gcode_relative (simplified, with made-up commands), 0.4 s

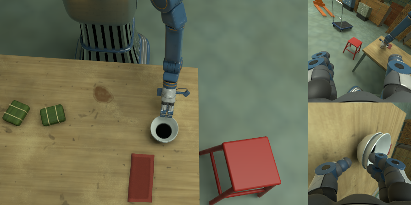R 341 -614 76, -3 -66 -75, -4 -75 66, 33, tips 0 -28 116, 15 27 117, -15 27 117. L 376 60 322, 49 -81 -33, -71 -59 39, 115, tips 0 72 116, 15 -71 117, -15 -71 117. Camera 230 -1072 1325, 4 37 -93, 100 4 6

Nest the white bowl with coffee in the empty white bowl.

T1 G91 G1 X0.4 Y7.7 Z20.1 A0.0 B0.0 C0.0 S61.8
T1 M100 (thumb) 0.0 -16.8 0.3
T1 M100 (index) -0.3 17.3 0.3
T1 M100 (middle) -0.1 16.9 0.4
